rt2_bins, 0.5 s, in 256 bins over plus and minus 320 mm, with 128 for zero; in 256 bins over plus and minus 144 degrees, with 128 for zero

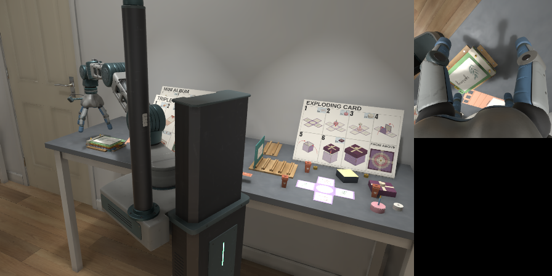R 730 -72 104, 0 0 -100, 41 -91 0, 160, tips 0 -94 158, 94 0 157, 0 93 157, -94 0 157. Base. Camera -678 553 557, 66 -68 -33, -71 -70 3

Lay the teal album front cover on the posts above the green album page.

0 114 115 145 127 127 136 36 128 135 128 122 128 128 128 121 128 134 128 128 128 128 128
